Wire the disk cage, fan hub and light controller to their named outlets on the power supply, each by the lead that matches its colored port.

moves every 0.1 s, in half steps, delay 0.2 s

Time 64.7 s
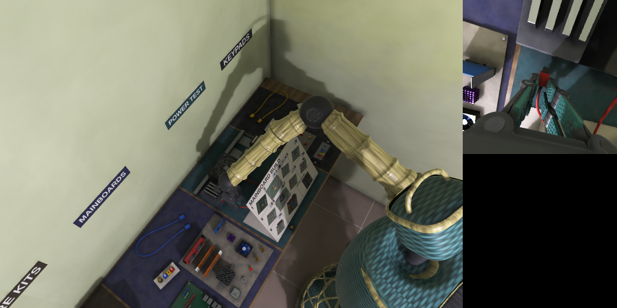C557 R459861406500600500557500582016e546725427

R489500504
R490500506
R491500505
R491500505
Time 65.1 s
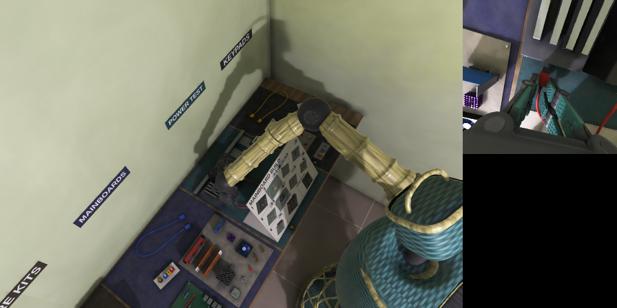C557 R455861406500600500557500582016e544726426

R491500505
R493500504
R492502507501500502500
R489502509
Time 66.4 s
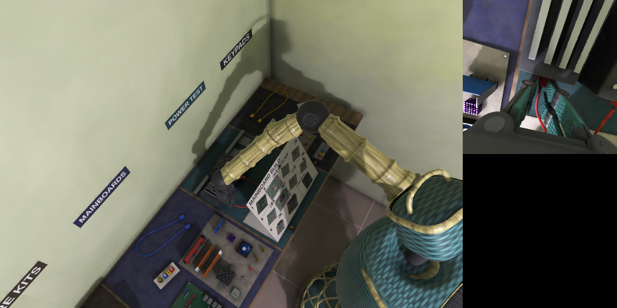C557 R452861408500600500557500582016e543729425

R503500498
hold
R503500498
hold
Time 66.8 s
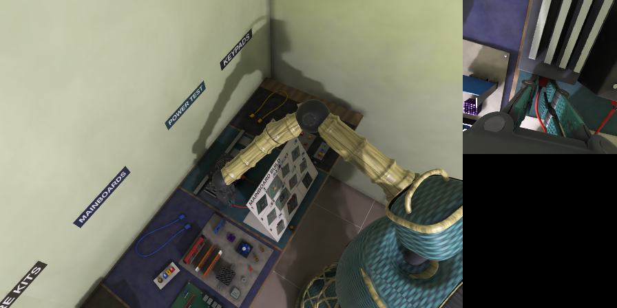C557 R452861408499600501557500582016e543727425

hold
R503500498499500498510
R503500498499500498509
hold
hold
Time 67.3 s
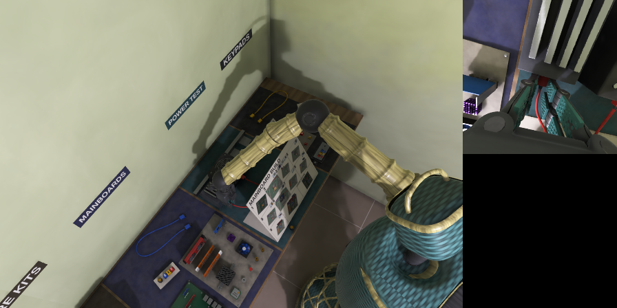C557 R452861408500600500557500582025e543728425

R502490499
R506474494e512482504
R509450492e521466504
R514428492e529448501
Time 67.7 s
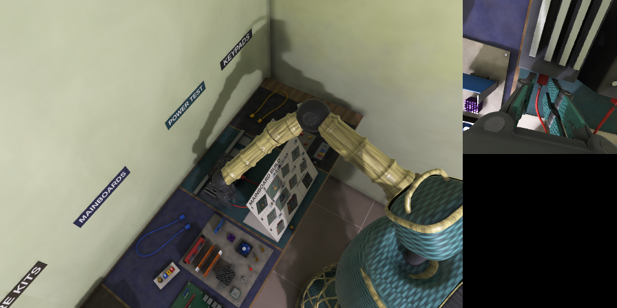C557 R452860408500600500557500582025e544727425

R514412492e534438498
R512404493e537438499
R509402492e537444499
R504400495e536446497
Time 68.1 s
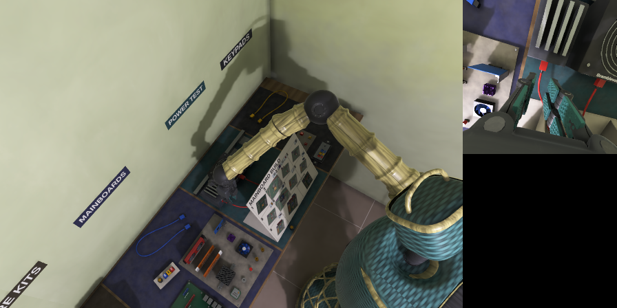C557 R455844406499600500557500582025e549716425

R502400499e535450496
R500400500500500500500e534452494
R498402501e533456492
R498402501e530460491
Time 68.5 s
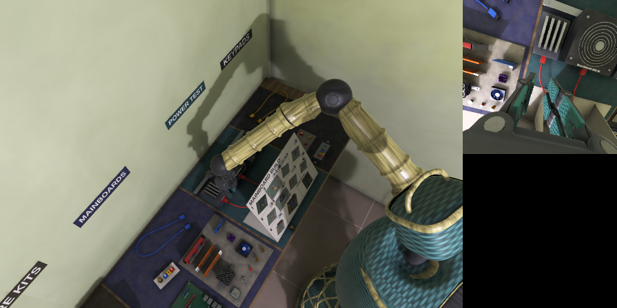C557 R456821405499600500557500582025e557704425

R500408500e526464494
R500422500e522470494
R500440500e515478494
R498458501e510486494
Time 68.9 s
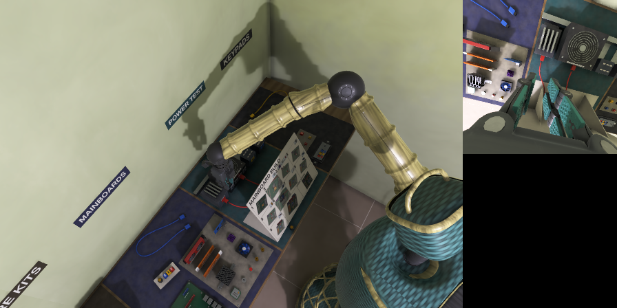C557 R456798405499600500557500582025e566693423

R498476501
hold
hold
hold
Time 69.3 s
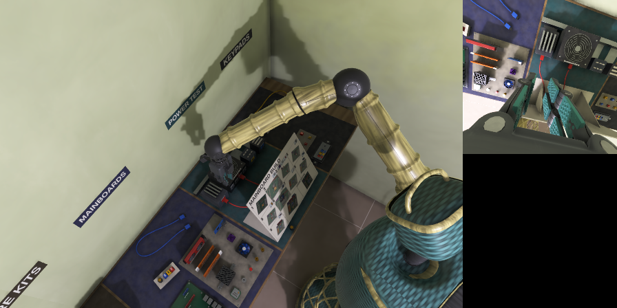C557 R456792405499600500557500582025e567691422

B502500504
B508500516
B516500532
R492504498 B523501545
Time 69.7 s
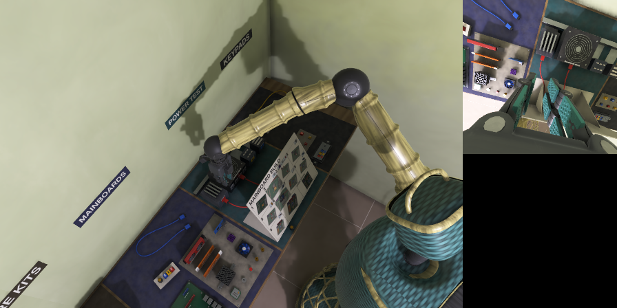C557 R454792403499600500555500583025e563691422

B529501556
B532502561
B533502564
B532502561
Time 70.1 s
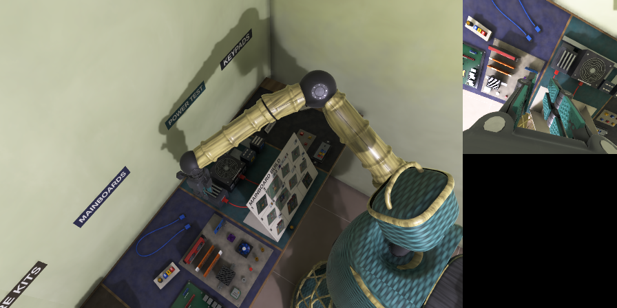C557 R432793388499600500543500590025e543691423

R499500498 B528501554
B522501544
B515501531
R505496501 B507500515
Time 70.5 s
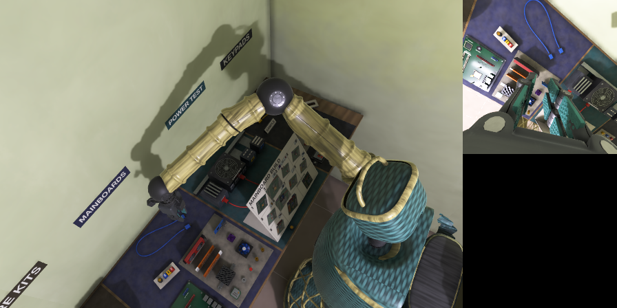C557 R406793363500600500525500597025e505691418

R505496504
hold
hold
hold
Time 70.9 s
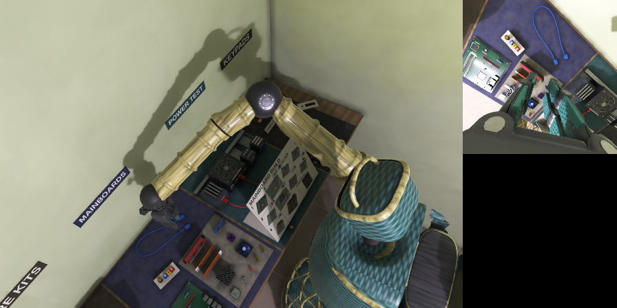C557 R404792361499600500523500597025e501691417

hold
hold
hold
hold
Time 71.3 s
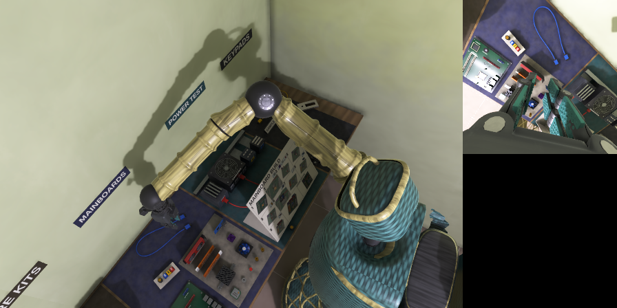C557 R404792360499600500523500597025e501691417

hold
R496508505500514500500
R494516513500528500503
R491526520500544500500
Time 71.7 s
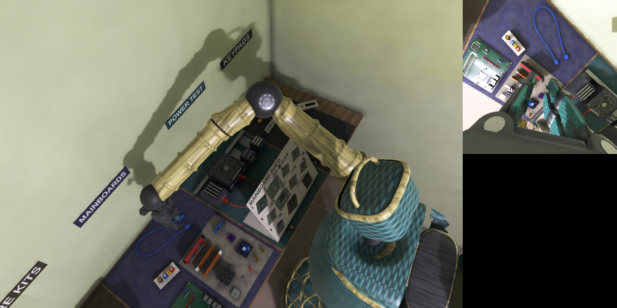C557 R404793360499600500527500596025e501691416

R487534524500558500504e491500482
R484538528502566499500e489502481
R483540531502570499500e486502476
R483540531500570500500e486502473
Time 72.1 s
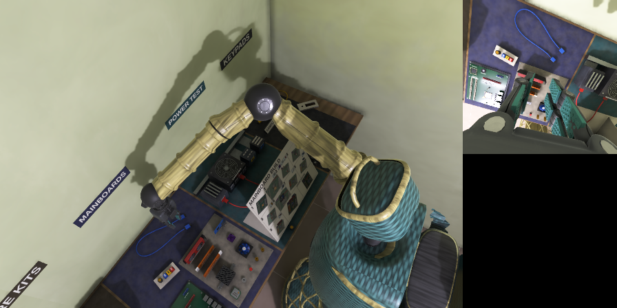C557 R402799365499600500558500582031e500690414

R484540528500568500504e486504473
R484540528500568500500e485506471
R485540530500570500503e484506473
R485540530502570499500e483508471
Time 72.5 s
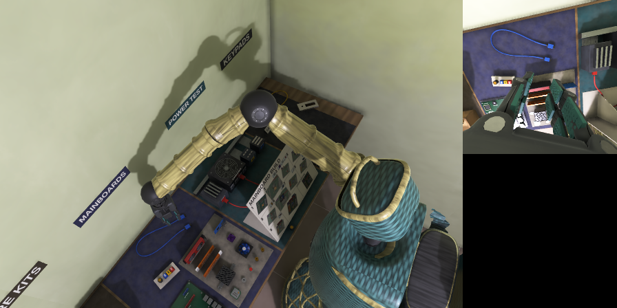C557 R397809372500600500594500534035e496692407

R485540530503570501500e483510471
R484540528503570501500
R482538529500568500505
R482540529500568500500
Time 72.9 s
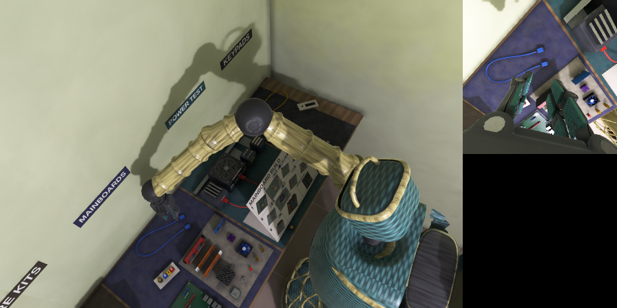C557 R394818379500600500598500481038e492694400

R483542531501570502500e478520476
R485552530503570501500e476528479
R483562531502566499503e471538478
R484580528500552500500e465552484
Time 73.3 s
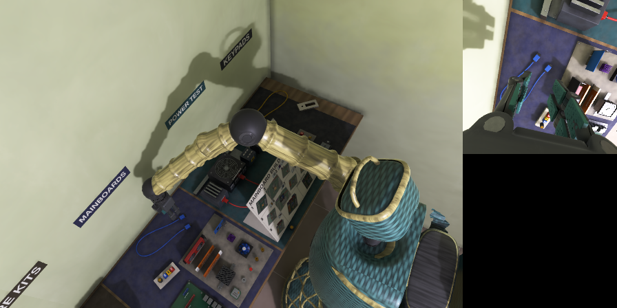C557 R390828386500600500575500433043e486700395

R487594524501534502500e466560494
R492592519501518502500
R494576513
R497556507500502500500
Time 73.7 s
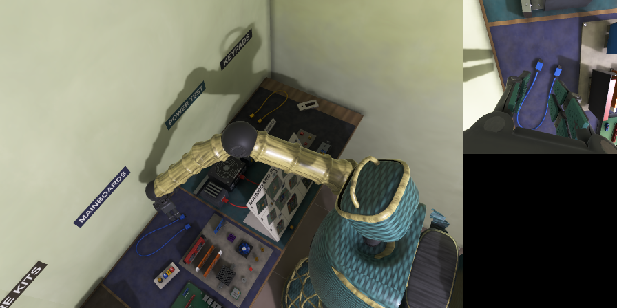C557 R387845391500600500553500415046e480709393

R498536504
R499516503
hold
R502500499
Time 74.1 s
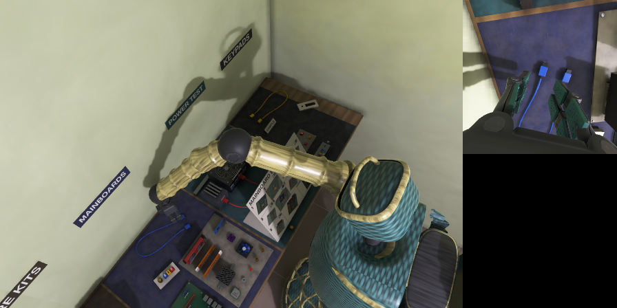C557 R386856393500600500551499414046e476719394

hold
hold
hold
R502514499500498500490
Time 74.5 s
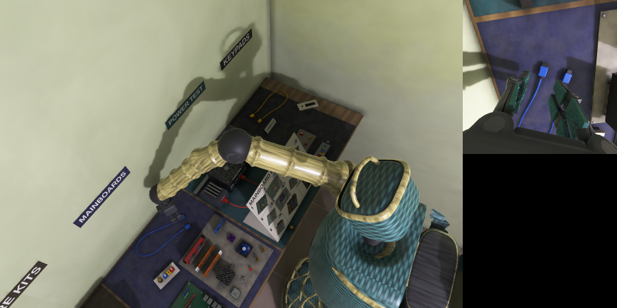C557 R386856393500600500551500414046e476719394

R503528498500498500484
R503538498
R502538499
R502536499e491524505
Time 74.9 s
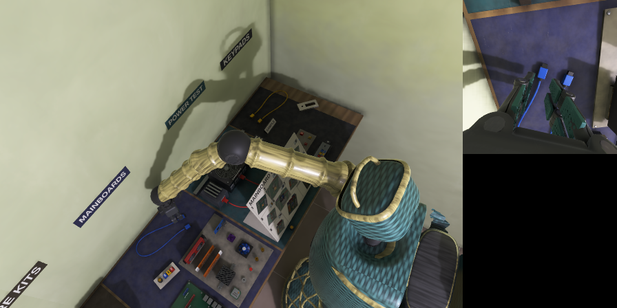C557 R387860393500600500552500415030e475721394

R502530499e492522507
R501524502
R500518500
R499510498
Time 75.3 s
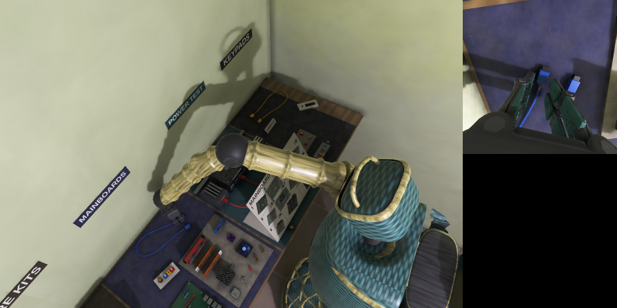C557 R387868393500600500552500415030e473726394

hold
hold
R500500500500500500470
hold
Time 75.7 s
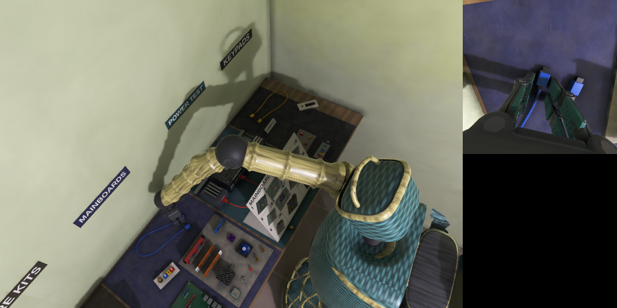C557 R387870393500600500552500415030e472728394

hold
hold
hold
hold
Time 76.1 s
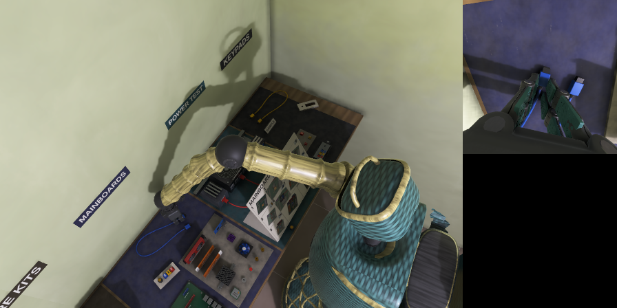C557 R387870393500600500552500415016e472728394

R500488500
R500470500
R497448495
R491430489
R480416482e514458489
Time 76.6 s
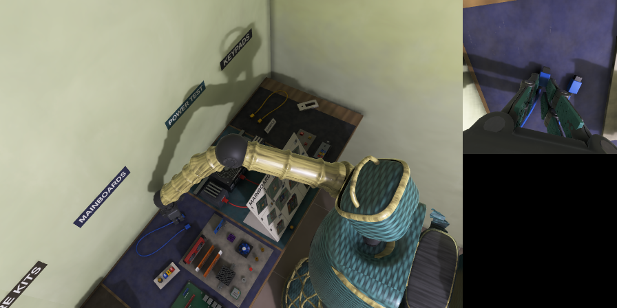C557 R387867393500600500552500415016e473726394

R469410472e512464486
R463408466e510468478
R463408466e510470473
R470408465e512470477
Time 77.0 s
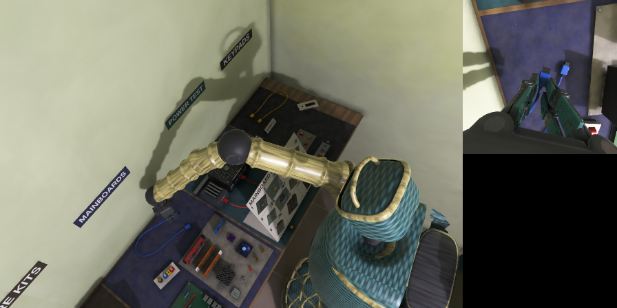C557 R383849388500600500552500415016e476717391

R477404469e515464479
R490400480e521454485
R504398488e529444494
R521398497e538436501
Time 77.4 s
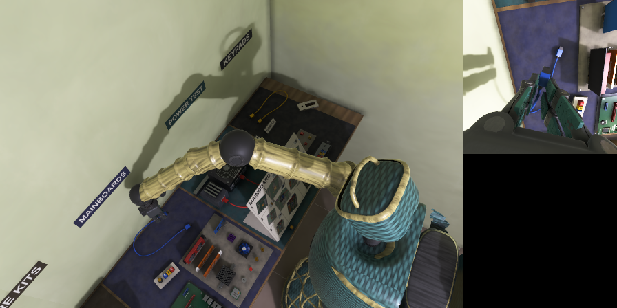C557 R376828381500600500552500415016e479709385

R537404508e547428505
R549410515e555426509
R559414521e560424515
R564420525e564428518
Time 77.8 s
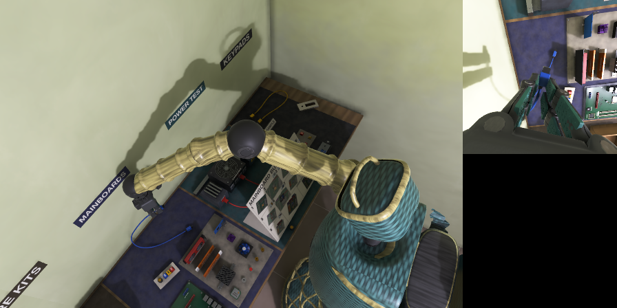C557 R382804381499600500552500415016e491690385

R566422528e566430517
R565422527e568436516
R565420527e570438516
R566422526e572442515
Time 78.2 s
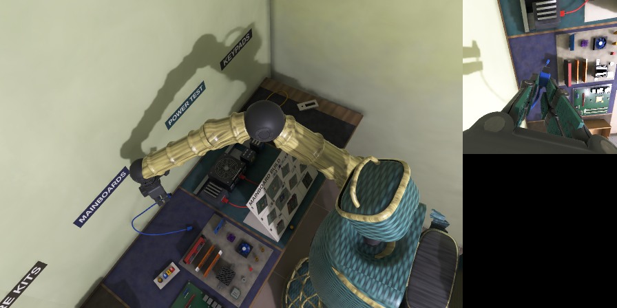C557 R396786386499600500552500415016e506674389

R568422527e574446514
R565422527e574452514
R559420525e570456512
R550418521e563462509
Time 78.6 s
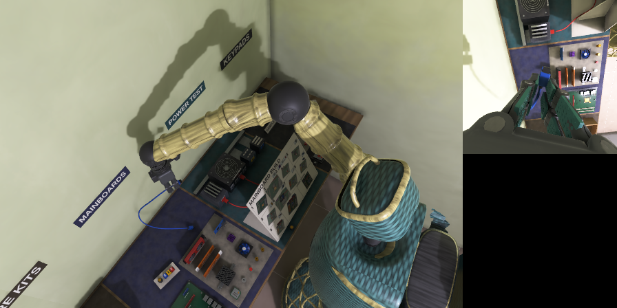C557 R408771391499600500552500415016e518665391

R537418515e554470505
R523424512e540478501
R511436507e528486500
R505450504e518492499
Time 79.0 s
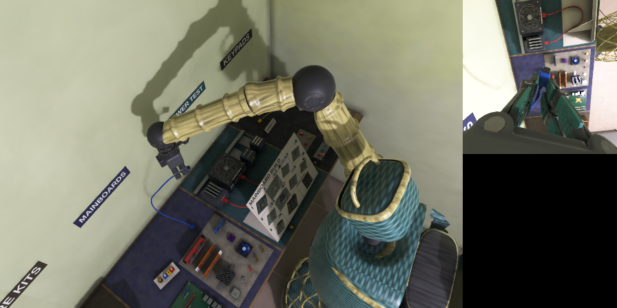C557 R419752395499600500552500415016e533656393

R503466501e511494498
R500478500e504496500
hold
hold
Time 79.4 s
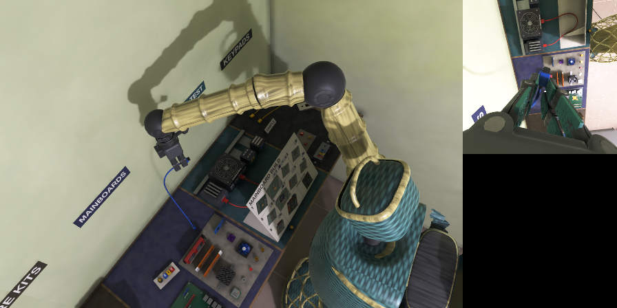C557 R421741396500600500552500415016e537654393

hold
hold
hold
hold
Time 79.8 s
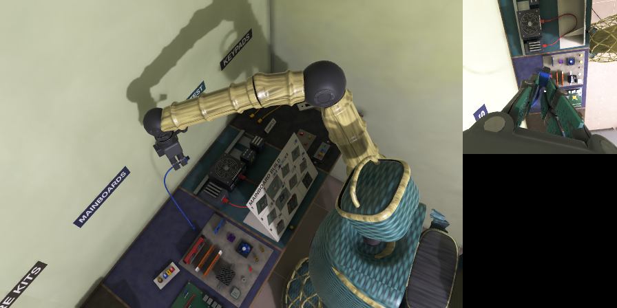C557 R421740396500600500552500415016e537653393

hold
hold
R500486500
R500470500
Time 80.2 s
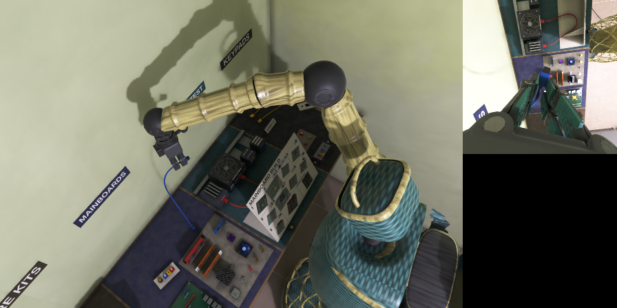C557 R421740396500600500552500415016e537653393

R503450501501498502500
R506434506500494500500e516494504
R509424511500490500500e520494514
R513422518500486500500e521494515
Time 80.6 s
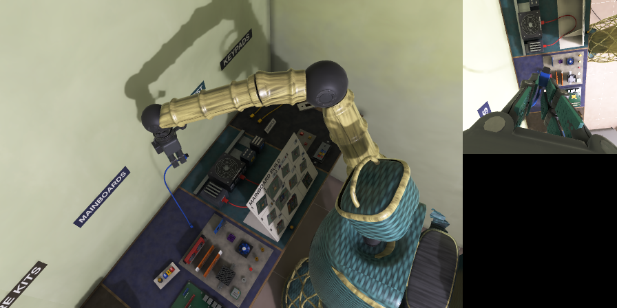C557 R422732397500600500553500415016e540652392

R518428522500482500500e524494521
R523436526500478500500
R527454533500474500500
R531476540500470500500
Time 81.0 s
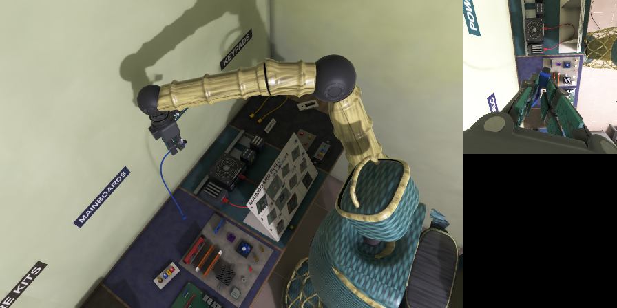C557 R425715401500600500563500422016e546651397

R535492547499464498500
R540498551499460498500e537506562
R544498555500456500500e544508569
R550498561500452500500e549510571
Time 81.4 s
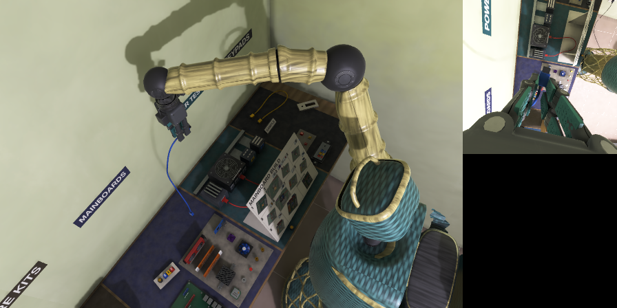C557 R431711409500600500578500437016e551650404

R553498566500448500500e554516575
R556500571500444500500e556520578
R560500574500440500500e560526581
R562498577499440498500e560530581
